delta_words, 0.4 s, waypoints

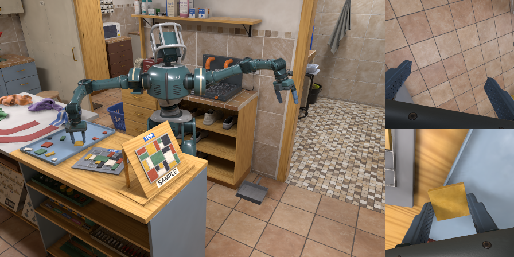R -678 833 1543, 0 100 0, -99 0 -14, 51. L 519 573 1515, 34 93 -14, 43 -28 -86, 110. Base. Camera 1756, 0 44 90, 100 0 0

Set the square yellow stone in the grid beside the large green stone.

R right 115 down 2 near 48 cw 12 close 5 L right 0 B500500500
